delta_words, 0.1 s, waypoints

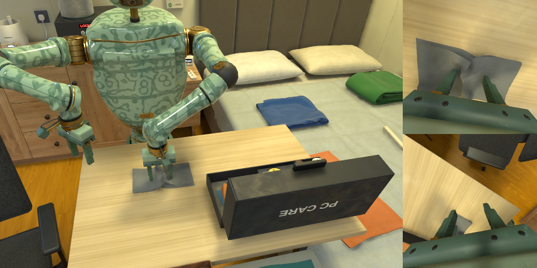R -373 630 737, 0 100 0, -84 0 55, 61. L -147 794 817, 0 100 0, -98 -1 -19, 60. Base. Camera 811, 0 59 81, 100 0 0

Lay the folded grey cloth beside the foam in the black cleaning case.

R right 1 down 1 cw 1 L down 6 tipaway 0 B500500500
